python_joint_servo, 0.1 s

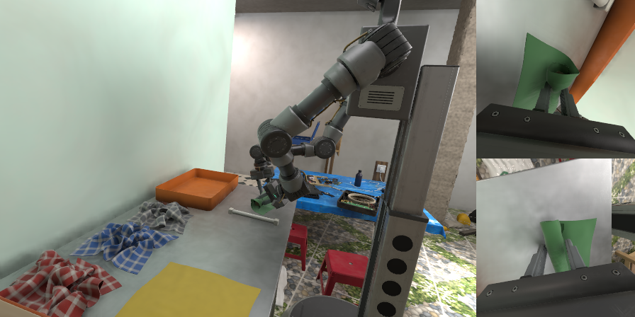R joints 17 -8 -20 68 18 -103 -88, 440 -110 25, -29 -1 -96, -96 -3 29, 37. L joints 48 6 -147 84 55 -63 4, 427 32 28, 76 -29 -59, 62 2 79, 19. Torso joints 916. Base. Camera 143 1082 452, 35 -91 -21, -92 -38 8
right.servo_j([0.304, -0.140, -0.345, 1.180, 0.309, -1.805, -1.543])
right.gripper.move(0.037)
left.servo_j([0.842, 0.112, -2.561, 1.459, 0.952, -1.108, 0.076])
left.gripper.move(0.019)
torso.move(0.916)
base.move(0.000, 0.000, 0.000)

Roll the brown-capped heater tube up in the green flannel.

right.servo_j([0.305, -0.141, -0.345, 1.179, 0.309, -1.805, -1.543])
right.gripper.move(0.036)
left.servo_j([0.842, 0.112, -2.562, 1.459, 0.954, -1.107, 0.076])
left.gripper.move(0.016)
